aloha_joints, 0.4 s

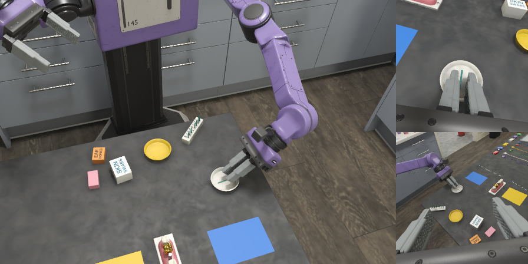R joints 150 101 74 124 95 82 -33, 427 -311 1140, 66 59 -46, 67 -74 1, 94. L joints 91 2 63 23 142 84 -111, 676 -11 850, -3 -76 -65, -100 4 0, 14. Torso joints 624. Camera 1118 -359 1643, -57 32 -76, 44 90 5
[1.582, 0.035, 1.095, 0.407, 2.476, 1.472, -1.938, 0.15, 2.620, 1.771, 1.283, 2.161, 1.654, 1.429, -0.580, 1.00, 0.624]

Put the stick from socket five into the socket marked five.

[1.551, 0.005, 1.095, 0.345, 2.471, 1.497, -1.966, 0.15, 2.620, 1.770, 1.282, 2.160, 1.654, 1.428, -0.580, 1.00, 0.624]
